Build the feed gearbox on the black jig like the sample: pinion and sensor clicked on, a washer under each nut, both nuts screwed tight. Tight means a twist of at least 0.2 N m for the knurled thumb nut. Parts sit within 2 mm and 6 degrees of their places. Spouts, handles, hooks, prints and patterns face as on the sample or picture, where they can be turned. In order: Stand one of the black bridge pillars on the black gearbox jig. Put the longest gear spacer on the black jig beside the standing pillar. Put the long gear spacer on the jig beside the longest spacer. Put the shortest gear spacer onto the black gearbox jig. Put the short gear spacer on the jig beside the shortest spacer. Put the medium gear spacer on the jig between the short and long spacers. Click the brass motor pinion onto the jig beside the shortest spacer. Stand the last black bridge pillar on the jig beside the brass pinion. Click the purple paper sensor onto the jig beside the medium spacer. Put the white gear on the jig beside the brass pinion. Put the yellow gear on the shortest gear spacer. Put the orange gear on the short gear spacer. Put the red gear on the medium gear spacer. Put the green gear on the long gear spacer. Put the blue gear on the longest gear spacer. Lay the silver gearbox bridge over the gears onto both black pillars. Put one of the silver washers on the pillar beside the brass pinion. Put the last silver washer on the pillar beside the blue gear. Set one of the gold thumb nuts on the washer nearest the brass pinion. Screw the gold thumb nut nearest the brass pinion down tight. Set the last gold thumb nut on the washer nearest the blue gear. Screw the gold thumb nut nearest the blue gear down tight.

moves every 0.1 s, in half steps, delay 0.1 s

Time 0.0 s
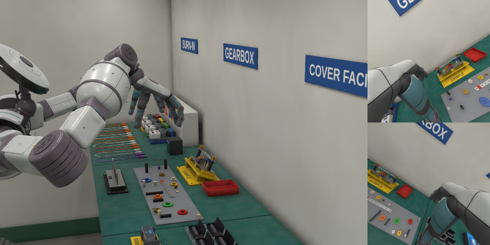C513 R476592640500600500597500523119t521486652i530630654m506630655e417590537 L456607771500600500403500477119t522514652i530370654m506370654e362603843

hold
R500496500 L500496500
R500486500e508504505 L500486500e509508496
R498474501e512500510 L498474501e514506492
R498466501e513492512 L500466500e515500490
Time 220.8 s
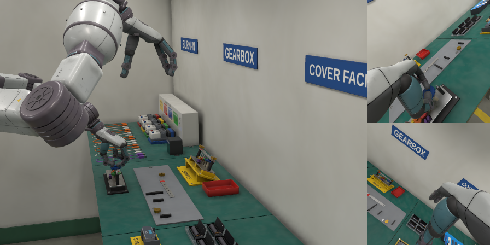C513 R471544606500600500594500534119t521486652i530630654m506630655e427555505 L427654712504600497401504511000t524458633i527430636m509444579e316578793

Lm500500501
hold
hold
L500504500498500501500
L500508500
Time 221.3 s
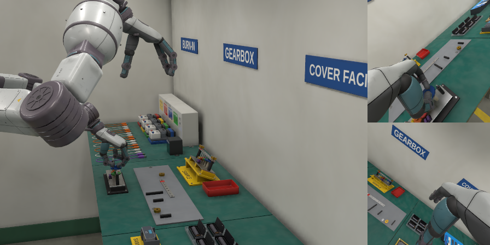C513 R471544606500600500594500534119t521486652i530630654m506630655e427555505 L427655712503600496401504512000t524458633i527430636m509444579e316578793

L498508501498502501500
L499506498
L500506500
hold
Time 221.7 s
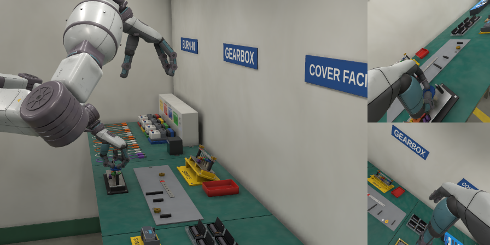C513 R471544606500600500594500534119t521486652i530630654m506630655e427555505 L426656712503600495401503512000t524458633i527430636m509444579e315579793

L500504500
L499504498
L500506500
L500508500
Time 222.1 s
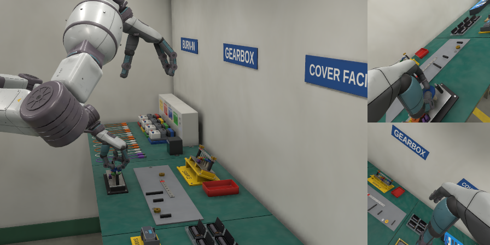C513 R471544606500600500594500534119t521486652i530630654m506630655e427555505 L426657711503600495401503512000t524458633i527430636m509444579e316579793

L500510500
L500510500
L500510500e503496501
L500510500
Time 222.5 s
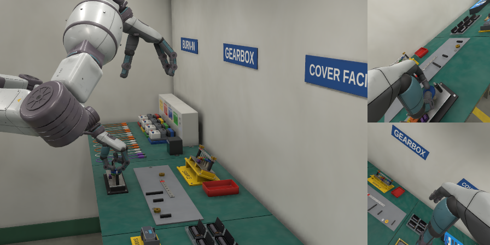C513 R471544606500600500594500534119t521486652i530630654m506630655e427555505 L426659712503600495401503512000t524458633i527430636m509444579e316580793

L500510500
L500512500
L500510500
L500506500
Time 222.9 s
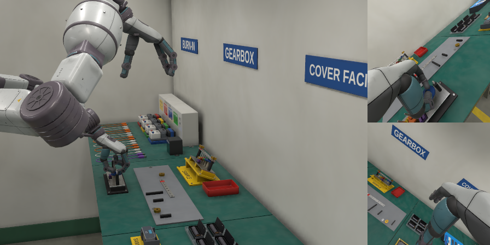C513 R471544606500600500594500534119t521486652i530630654m506630655e427555505 L426661711503600495401503512000t524458633i527430636m509444579e316580793

hold
Lt501496498i501505497
Lt501495498i501506497
L500502500t501496499i501504498
Lt500497499i500503498
Lt500499500i500501500
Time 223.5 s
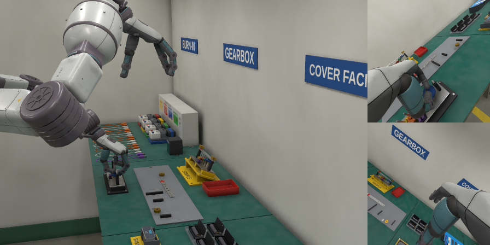C513 R471544606500600500594500534119t521486652i530630654m506630655e427555505 L426662711503600495401503512000t525458633i527430636m509444579e316581793

L500500500t500501500i500499500
hold
L500496500t500501500i500499500
L500490500t500502500i500499500
L503482501500498500500t500504500i499497500
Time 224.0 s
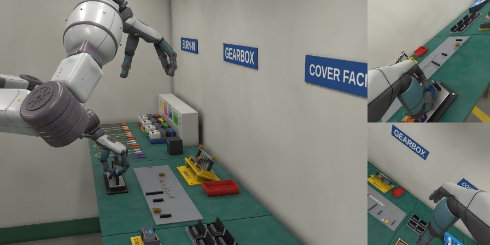C513 R471544606500600500594500534119t521486652i530630654m506630655e427555505 L426662711503600495401503512002t524459633i527429636m509444579e316581793

L515472499500496500500t500506500i499492500m500501505
L532464494500492500500t500506500i499491500m500500507
L558470490501488502500t500503500m500500507
L583484487501484502500m500500507e580506480
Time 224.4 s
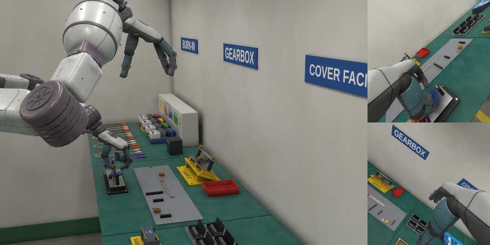C513 R471544606500600500594500534119t521486652i530630654m506630655e427555505 L430656711503600495400504509011t524464633i526421636m509445584e319579793

L595500485499480503500t500499500m500501506e592512471
L599510485498478501500e591520465
L598516486500478500500m500500502e589526459
L595522485500478500500e586526456
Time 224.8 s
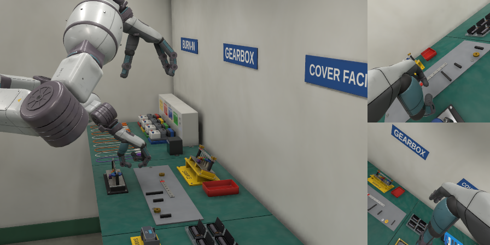C513 R471544606500600500594500534119t521486652i530630654m506630655e427555505 L449655709502600494400501495013t524465633i526419636m509446592e337582787

L593526486500480500500
L587528486502482499500
L573528489502484499500
L559526492499488498500
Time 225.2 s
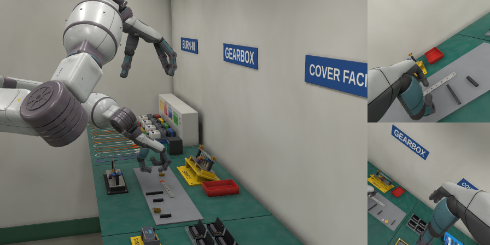C513 R471544606500600500594500534119t521486652i530630654m506630655e427555505 L469660706501600495402500481012t524465633i526419636m509445592e355587777

L541520495501492497500m500500501e531510475
L525512497
L510506498
L502504499500500500500
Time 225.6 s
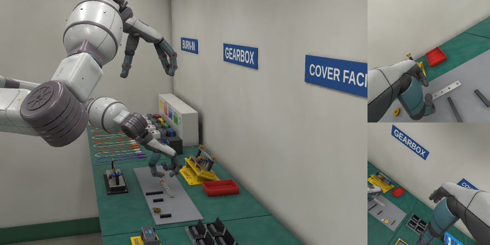C513 R471544606500600500594500534119t521486652i530630654m506630655e426555505 L479664705502600495403500474012t524465633i526419636m509445593e363590771

hold
hold
L500508500
L500518500
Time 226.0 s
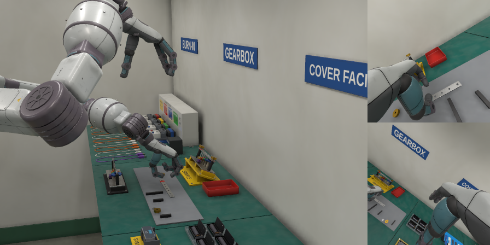C513 R471544606500600500594500534119t521486652i530630654m506630655e426555505 L479665704502600495403500474012t524464633i526419636m509445593e363590771

L500532500
L500542500
L500542500
L503534501
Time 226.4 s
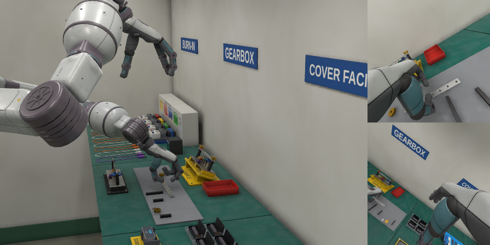C513 R471544606500600500594500534119t521486652i530630654m506630655e426555504 L479671704501600495403500475012t524464633i526419636m509445593e363594770

L500526500e501508497
L500518500
L500508500
hold
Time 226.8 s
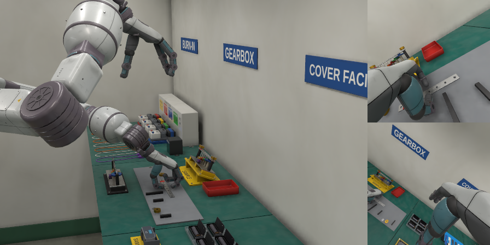C513 R471544606500600500594500534119t521486652i530630654m506630655e427555505 L479677704502600495403500474012t524464633i526419636m509445593e363596769

Li500500499
hold
Lt500499500i500502500
Lt500496500i500504500
Li500505500
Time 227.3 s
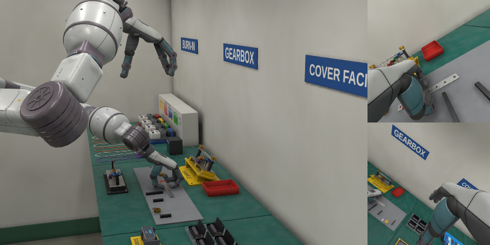C513 R471544606500600500594500534119t521486652i530630654m506630655e427555505 L479677704502600495403500474011t524464633i526420635m509445593e363597769

Lt500497500i500505500
Lt500498500i501505500
Lt500498500i501505500
Lt500497500i501505500
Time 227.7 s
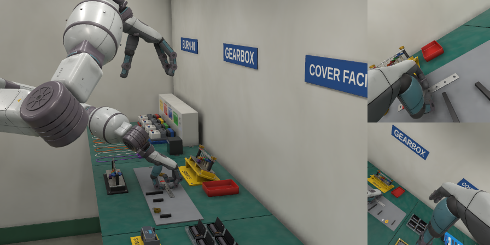C513 R471544606500600500594500534119t521486652i530630654m506630655e427555505 L479677704502600495403500474004t524460633i527426635m509445593e363597769

Lt500501500i499500500
Lt500499499i500502499m500500499
L500502500t500496498i500504498m500501496
L500502500i501504498
L500504500t500495498i501505498m500500496
Lm500500496
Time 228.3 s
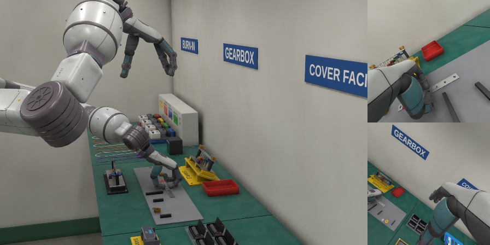C513 R471544606500600500594500534119t521486652i530630654m506630655e427555505 L479677704502600495403500474003t524460633i527427635m509446590e363597769

Lm500500496
L500502500m500500496
hold
Lm500500496
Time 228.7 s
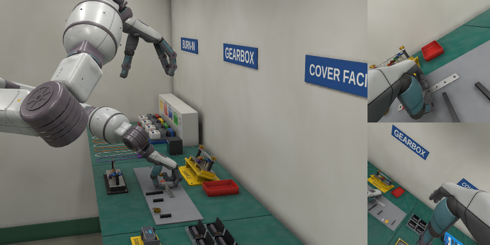C513 R471544606500600500594500534119t521486652i530630654m506630655e427555505 L479677704502600495403500474003t524460633i527428635m509446584e363597769

hold
Lm500500496
L500500500
L500494500m500499498
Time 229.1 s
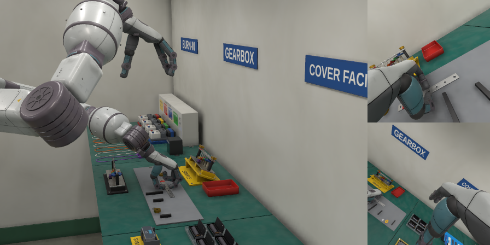C513 R471544606500600500594500534119t521486652i530630654m506630655e427555505 L479677704502600495403500474003t524460633i527427635m509446580e363597769

L498486501
L493474503
L481464507
L465460515
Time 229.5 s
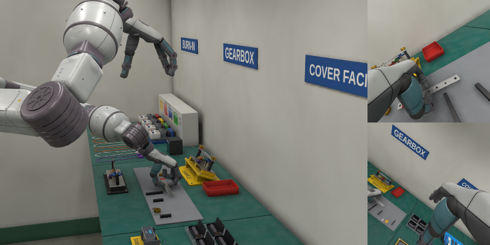C513 R471544606500600500594500534119t521486652i530630654m506630655e427555505 L478675705502600495403500474004t524460634i527428636m509445579e362595770

L450460519
L433460528498502501500e444470545
L422462532e433466549
L416464537e422470549
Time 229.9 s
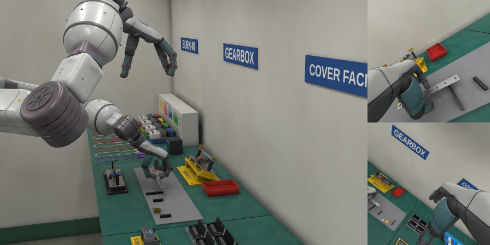C513 R471544606500600500594500534119t521486652i530630654m506630655e427555505 L468666709502600495403501475004t524460634i527428636m509445579e353591777

L411468536e418474544
L409472537501502502500e413472542
L409474537e410472539
L409476537e407472536
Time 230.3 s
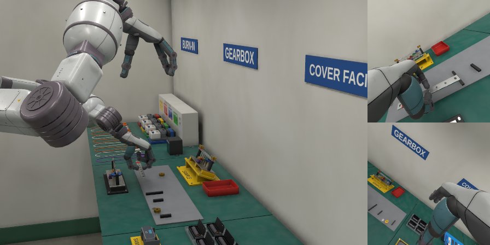C513 R471544606500600500594500534119t521486652i530630654m506630655e427555505 L449659716502600495403501476004t524460634i527428636m509445579e336585787

L411482536499502503500e407470531
L420486533
L433490528
L453496518
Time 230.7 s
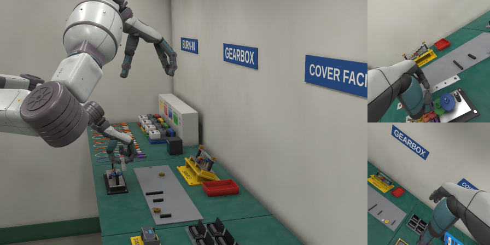C513 R471544606500600500594500534119t521486652i530630654m506630655e427555505 L430654724502600495403501477004t524460634i527428636m509445579e316579793

L470500511
L488502507
L497502503
L500502500
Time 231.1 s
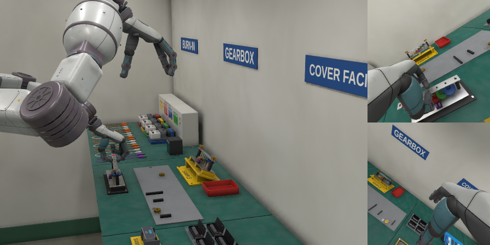C513 R471544606500600500594500534119t521486652i530630654m506630655e427555505 L423654726502600494403500477004t524460634i527428636m509445579e308577795

hold
hold
hold
L500500500497498499500t502495498m500499500
L500498500496496500500
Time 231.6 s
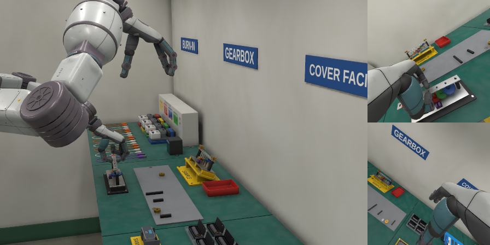C513 R471544606500600500594500534119t521486652i530630654m506630655e427555505 L423654726501600494403500477004t524460634i527428636m509445579e308577795

L501498502496496500500
L501498502495496498500
L500500500
hold
